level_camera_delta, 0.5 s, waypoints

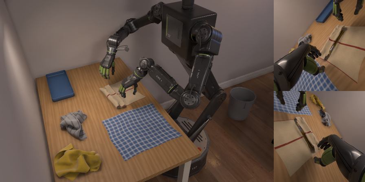R -202 803 1237, -1 100 0, -47 0 -89, 41, tips 15 19 124, 21 75 126, 4 75 125, -13 75 122, -28 77 109. L -73 801 1038, 1 100 0, 100 0 7, 41, tips 15 -19 124, 21 -75 125, 4 -75 125, -12 -75 122, -28 -77 109. Base. Camera 1672, -2 60 80, 100 4 0

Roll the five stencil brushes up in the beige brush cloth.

R461518479538518457500t500500500l500500500 L458519478526473448499t500500500i500500500m500500500r500500500l500500500 B500500500
